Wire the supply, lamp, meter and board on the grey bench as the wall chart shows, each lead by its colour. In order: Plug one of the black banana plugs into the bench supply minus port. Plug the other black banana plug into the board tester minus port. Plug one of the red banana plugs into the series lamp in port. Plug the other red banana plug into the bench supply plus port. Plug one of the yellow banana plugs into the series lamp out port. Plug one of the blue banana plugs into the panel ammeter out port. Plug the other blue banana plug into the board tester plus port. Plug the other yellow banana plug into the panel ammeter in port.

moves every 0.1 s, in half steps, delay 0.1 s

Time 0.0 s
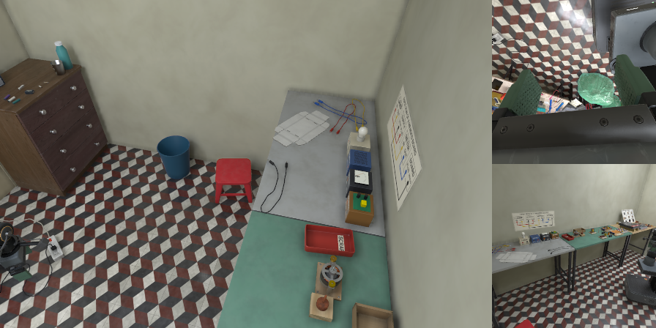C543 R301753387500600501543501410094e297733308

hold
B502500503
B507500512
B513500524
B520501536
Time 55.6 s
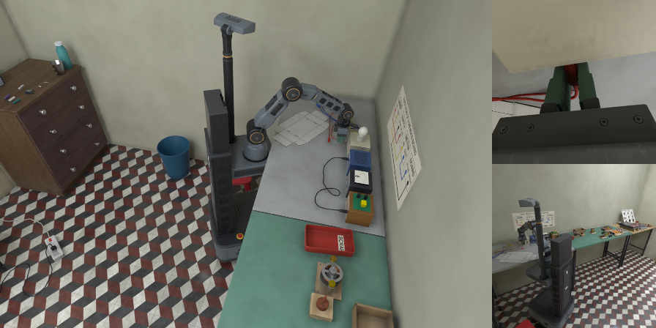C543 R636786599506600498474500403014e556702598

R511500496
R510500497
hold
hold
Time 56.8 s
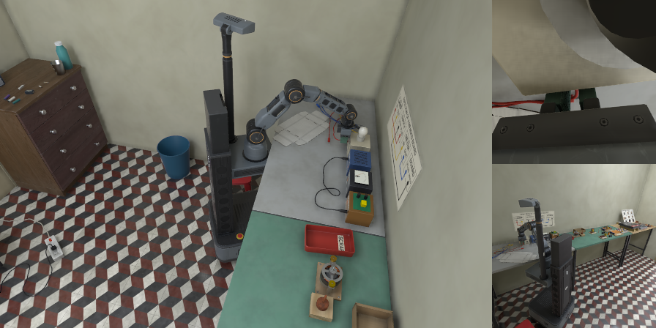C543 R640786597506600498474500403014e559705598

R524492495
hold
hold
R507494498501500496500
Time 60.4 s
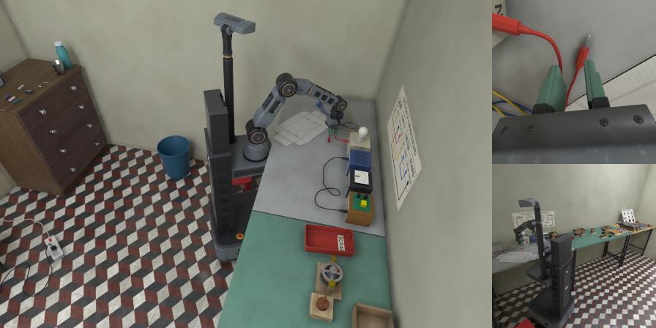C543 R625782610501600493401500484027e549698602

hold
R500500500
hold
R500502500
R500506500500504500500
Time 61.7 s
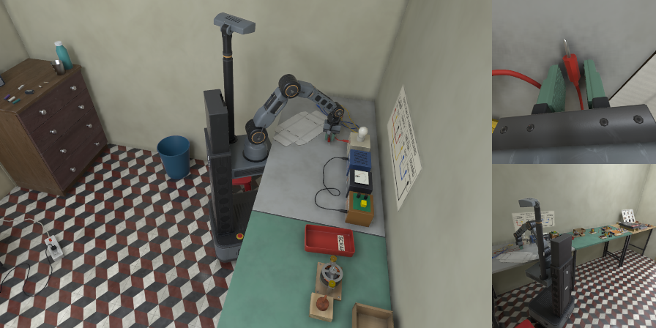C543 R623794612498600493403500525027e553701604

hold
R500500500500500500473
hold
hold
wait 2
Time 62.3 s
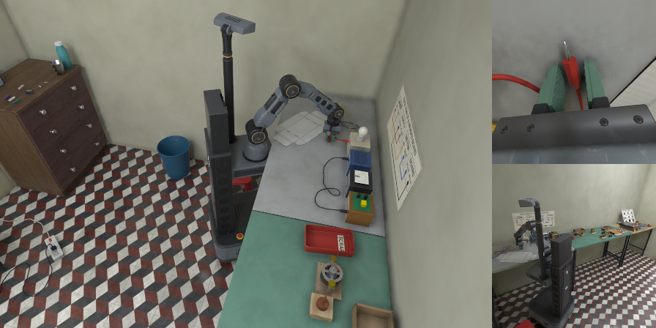C543 R624795612498600493403500525025e554701604

hold
hold
R500492497
R498480493
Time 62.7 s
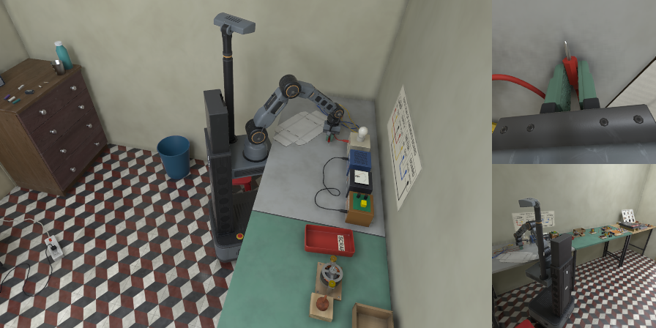C543 R624795612498600493403500525014e554701604

R491456488
R482432484500498500500
R456430492500490500500
R421446508500482500500
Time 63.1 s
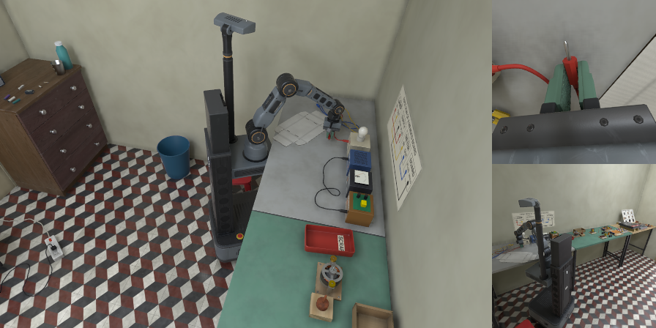C543 R622786610498600494403500525014e548698602

R399466523500472500500
R390484532500460500500
R390492529500452503500
R389492516500450503500
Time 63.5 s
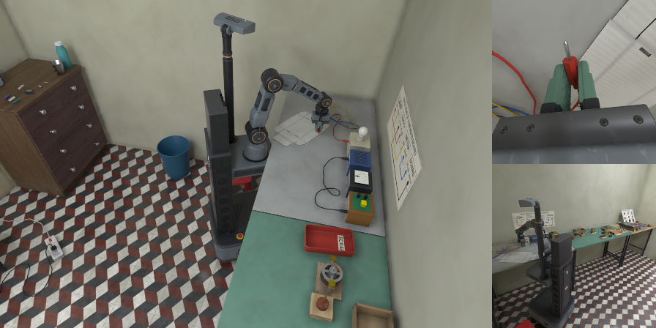C543 R601778614501600493400501504014e527691600

R421492478502450501500
R472492428502448501500
R505494395500448503500
R507496385499448502500
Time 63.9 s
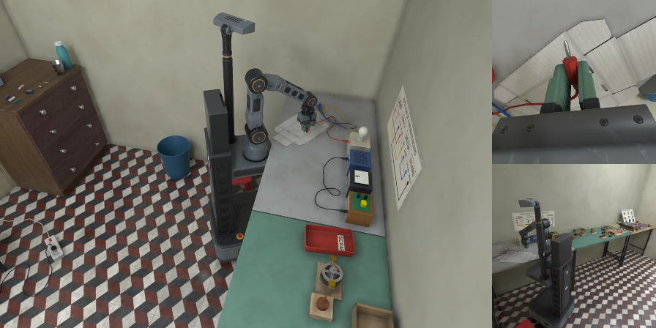C543 R585776609503600495406501466014e510689596

R501494383498450499500
R499496383498450499500
R510498384498448499500
R528502388499448502500
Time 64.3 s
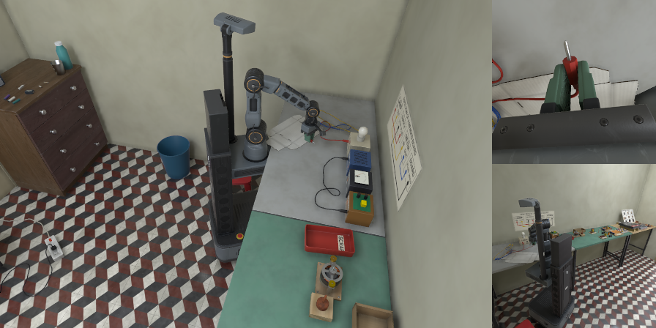C543 R586775583505600496426501433014e508689598

R551506398499450502500
R571510411498452499500
R584514423498458499500
R589520432498466499500
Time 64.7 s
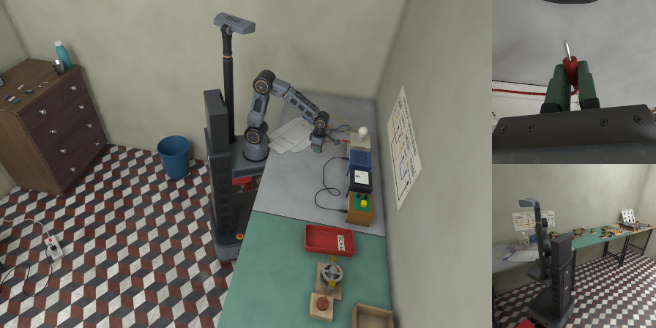C543 R594775564506600498452501412014e523690593

R585530444498476499500
R577540456500488500500
R560540471500494500500
R539532485
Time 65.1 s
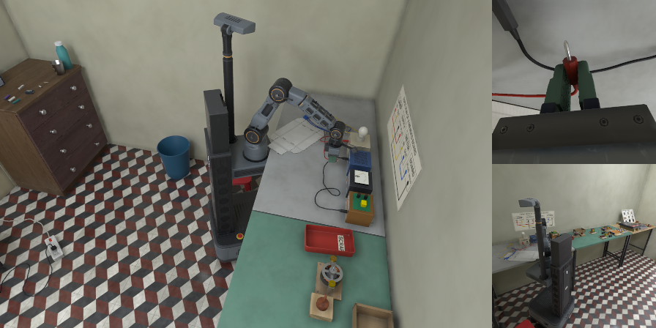C543 R612780550506600499473500404014e542696583

R519518495
hold
R503502500
hold
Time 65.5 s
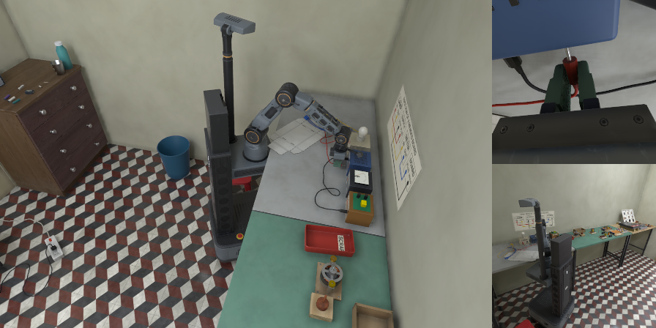C543 R619786547506600499475500403014e547699580

hold
hold
hold
hold
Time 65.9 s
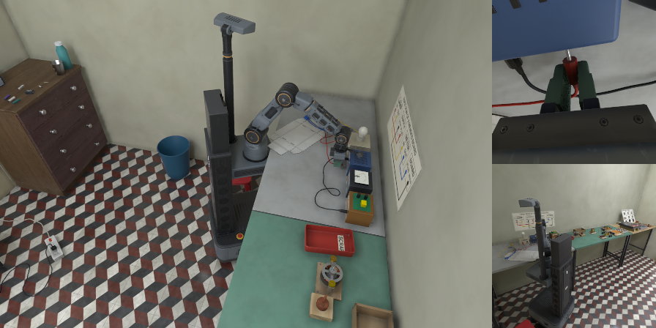C543 R619786547506600499475500403014e548699580

R501500498
R505500496
R508500496
R511500496
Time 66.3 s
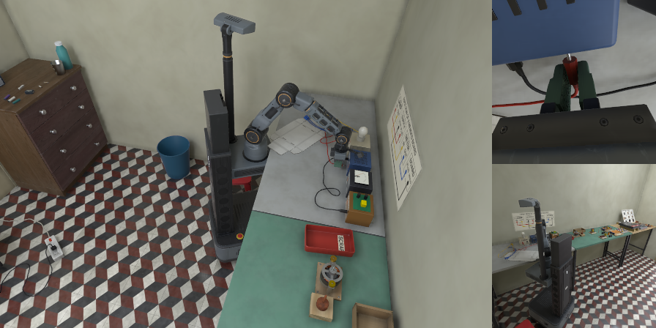C543 R620786547506600499475500403014e548700580

R511500496
R510502497
R510500497
R510498497
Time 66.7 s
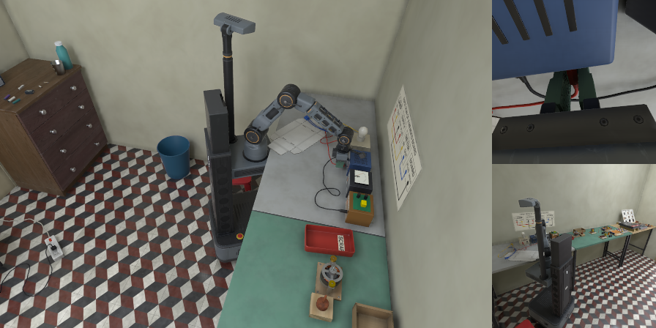C543 R622786546506600499475500403014e550701579

R510500497498500499500
R510498497
R504498498
R504498498
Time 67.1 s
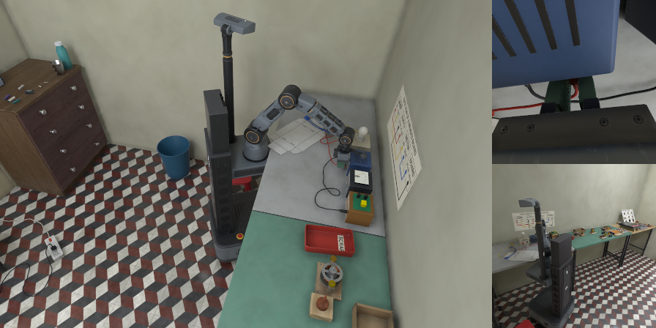C543 R624786546506600498475500403014e551702579

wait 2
R507498498500500497500
R511498496
R516496495499500494500
R518496493
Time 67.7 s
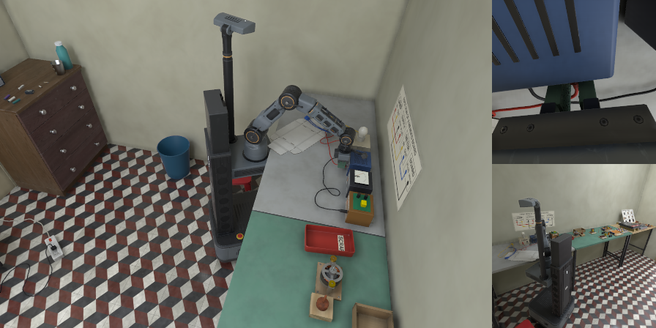C543 R625786546506600498475500403014e552702579

R518496493
R520494493498500493500
R523494493
R523494493
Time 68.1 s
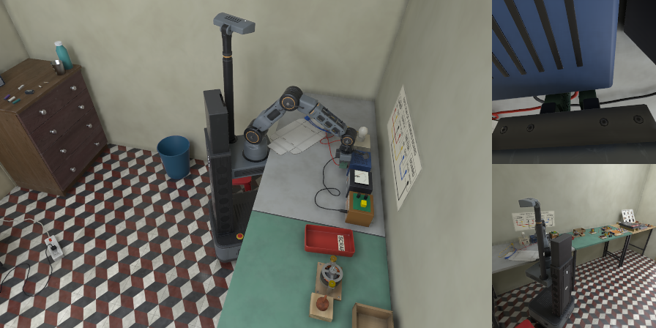C543 R627786545507600498475500403014e553703578

R524494491498500493500
hold
hold
hold
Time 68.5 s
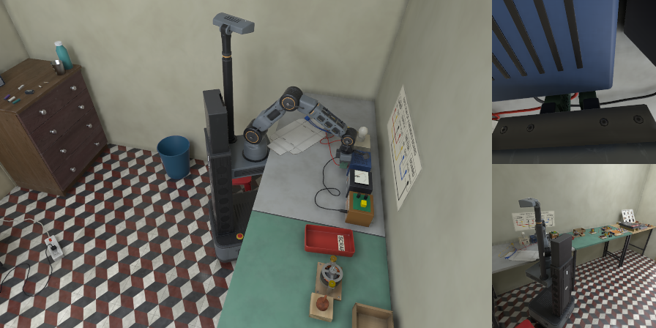C543 R627786545507600499475501403014e554704578

R511496496498500496500
R498498499498500499500
R496498502
R496498502500500500500
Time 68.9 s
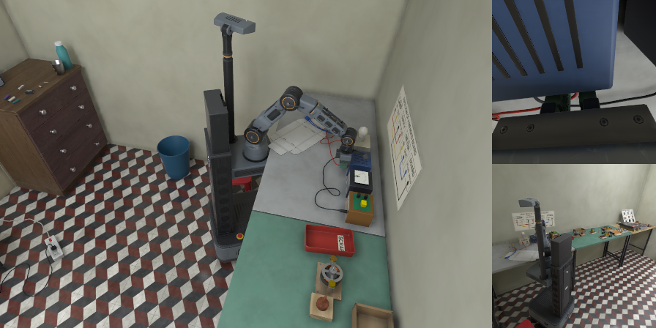C543 R627786545507600498475500403014e553703578

hold
hold
R500500500
hold
hold
